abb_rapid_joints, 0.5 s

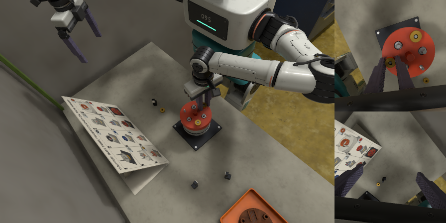R joints 127 22 -105 50 -63 111 -97, 541 -225 362, 0 0 -100, -82 -58 0, 128. L joints 122 47 -110 125 -70 82 152, 349 177 149, 0 0 -100, 98 -20 0, 23. Torso joints 367. Base. Camera 654 481 866, -22 -47 -86, -74 65 -16
T_ROB_R: MoveAbsJ [126.9,22.1,-105.4,49.7,-63.0,111.3,-97.1], vmax, fine, tool0;
T_ROB_R: g_MoveTo 128.0;
T_ROB_L: MoveAbsJ [122.1,47.3,-109.9,125.4,-70.0,81.7,151.5], vmax, fine, tool0;
T_ROB_L: g_MoveTo 23.2;
Set_torso [366.8];
Set_base [0.0,0.0,0.0];

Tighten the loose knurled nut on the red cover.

T_ROB_R: MoveAbsJ [126.8,22.2,-105.4,49.9,-63.0,111.2,-97.0], vmax, fine, tool0;
T_ROB_L: MoveAbsJ [116.6,48.4,-103.7,125.5,-72.1,85.3,90.3], vmax, fine, tool0;
T_ROB_L: g_MoveTo 0.0;
